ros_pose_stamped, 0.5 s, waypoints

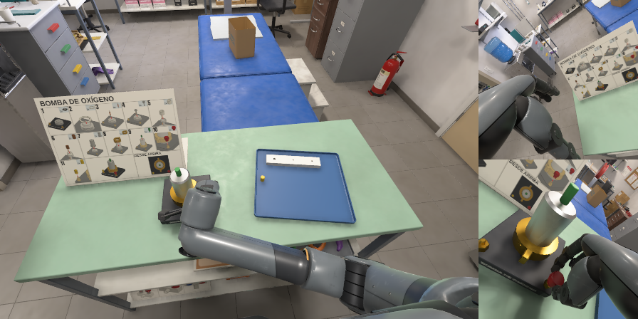R 464 46 64, 0 1 -100, 100 -9 0, 6, tips 9 30 122, 25 62 124, 6 44 64, -13 42 57. L 358 423 455, -1 0 -100, -95 -30 1, 96, tips 17 13 122, 29 -106 123, 6 -107 125, -18 -107 121. Base. Head -8 50. Camera 126 -9 679, 63 -9 -77, -14 -99 0
right_pose: {position: {x: 0.4644, y: 0.0457, z: 0.0641}, orientation: {x: -0.738, y: -0.675, z: -0.003, w: 0.002}}
right_gripper: {position: 0.0064}
right_thumb: {thumb_x: 0.0095, thumb_y: 0.0303, thumb_z: 0.1220}
right_index: {index_x: 0.0249, index_y: 0.0624, index_z: 0.1240}
right_middle: {middle_x: 0.0056, middle_y: 0.0442, middle_z: 0.0640}
right_ring: {ring_x: -0.0134, ring_y: 0.0418, ring_z: 0.0574}
left_pose: {position: {x: 0.3583, y: 0.4232, z: 0.4549}, orientation: {x: 0.807, y: -0.591, z: -0.003, w: 0.003}}
left_gripper: {position: 0.0960}
left_thumb: {thumb_x: 0.0169, thumb_y: 0.0127, thumb_z: 0.1219}
left_index: {index_x: 0.0291, index_y: -0.1060, index_z: 0.1235}
left_middle: {middle_x: 0.0056, middle_y: -0.1069, middle_z: 0.1246}
left_ring: {ring_x: -0.0180, ring_y: -0.1070, ring_z: 0.1210}
base: {forward: 0.0000, left: 0.0000, turn_left: 0.000}
head: {pan: -0.138, tilt: 0.879}

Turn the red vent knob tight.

right_pose: {position: {x: 0.4620, y: 0.0445, z: 0.0633}, orientation: {x: -0.921, y: -0.389, z: -0.003, w: -0.001}}
right_gripper: {position: 0.0000}
right_thumb: {thumb_x: 0.0215, thumb_y: 0.0503, thumb_z: 0.1160}
right_index: {index_x: 0.0232, index_y: 0.0451, index_z: 0.1162}
right_middle: {middle_x: 0.0056, middle_y: 0.0450, middle_z: 0.0633}
right_ring: {ring_x: -0.0134, ring_y: 0.0424, ring_z: 0.0569}
left_pose: {position: {x: 0.3591, y: 0.4221, z: 0.4551}, orientation: {x: 0.807, y: -0.591, z: -0.003, w: 0.003}}
base: {forward: 0.0002, left: 0.0000, turn_left: 0.002}
head: {pan: -0.136, tilt: 0.878}
